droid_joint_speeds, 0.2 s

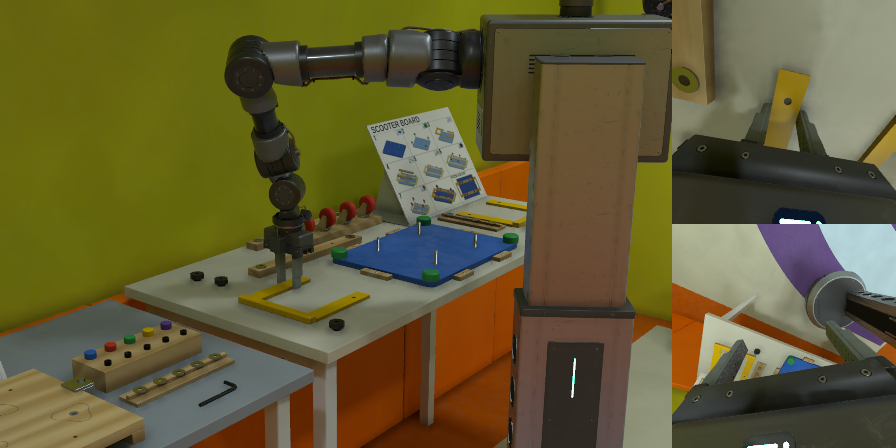R joints 128 34 -125 121 -65 20 -102, 461 -259 342, 0 0 -100, -100 -5 0, 110. L joints 61 94 -126 110 -26 -16 -120, 155 581 14, 0 0 -100, -58 -82 0, 35. Torso joints 854. Base. Camera -1859 338 727, 96 7 -28, 7 -100 0

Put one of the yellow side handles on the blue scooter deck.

[0.00, 0.01, 0.00, 0.01, 0.00, 0.00, 0.00, 0.00, 0.07, 0.19, 0.18, 0.17, -0.26, -0.03, -0.01, 0.77, 0.000, 0.000, 0.000, 0.00]
